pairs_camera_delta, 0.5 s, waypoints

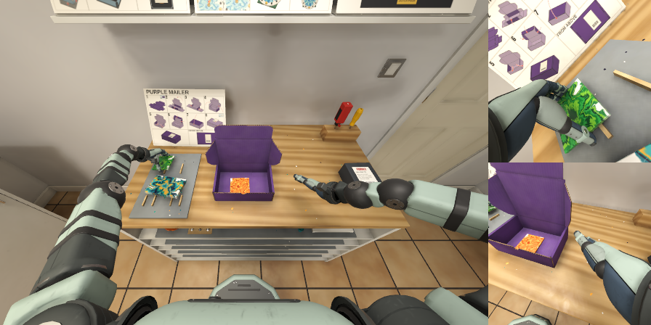R 183 118 587, -66 56 50, 11 -59 80, 23, tips 47 87 62, 22 120 81, 4 126 89, -15 121 82. L -411 0 844, 16 64 76, -10 77 -63, 81, tips 13 11 103, 18 -89 104, 3 -88 106, -11 -88 102. Base. Head 0 50. Camera 1522, 0 -64 -77

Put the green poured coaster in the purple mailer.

R: position x=+0 y=+0 z=+0 grip=+1 thumb thumb_x=-1 thumb_y=+0 thumb_z=+0 index index_x=+0 index_y=+0 index_z=+0 middle middle_x=+0 middle_y=+3 middle_z=-4 ring ring_x=+0 ring_y=+0 ring_z=+0 | L: position x=+0 y=-35 z=-43 rotation rx=+0.2 ry=+0.0 rz=-0.1 grip=-7 thumb thumb_x=-1 thumb_y=-19 thumb_z=+4 index index_x=+0 index_y=+9 index_z=+2 middle middle_x=+0 middle_y=+6 middle_z=+1 ring ring_x=+1 ring_y=+3 ring_z=+1 | base forward=+0 left=+0 turn_left=+0.0 | head pan=+0.2 tilt=+0.0
